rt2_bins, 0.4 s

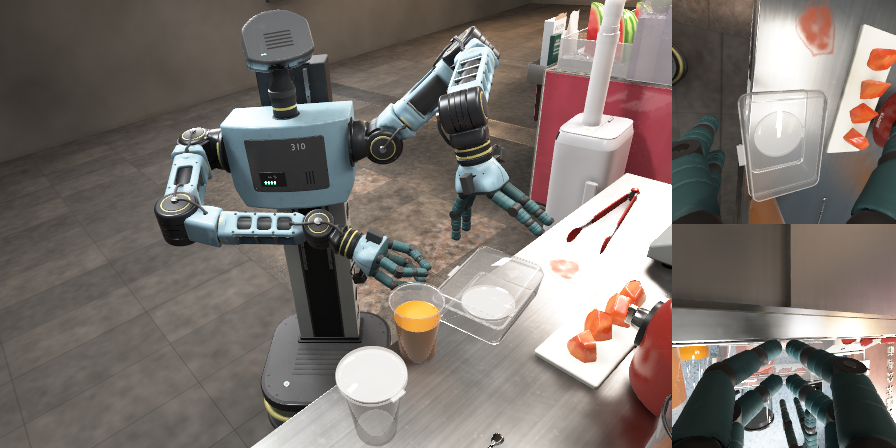R 431 308 918, 32 90 -31, -94 34 0, 2, tips 19 -9 131, 19 9 131, -19 9 131, -19 -9 131. L 440 438 1023, 17 24 -95, 56 77 30, 112, tips 19 92 115, 19 -66 131, -19 -66 131, -19 92 115. Camera 1189 284 1510, -84 -14 -52, -10 99 -10

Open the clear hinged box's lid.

0 129 132 127 128 128 124 250 128 128 128 128 128 128 128 128 128 128 128 128 129 130 116 128 128 128 0 128 128 128 128 128 128 128 128 128 128 128 128
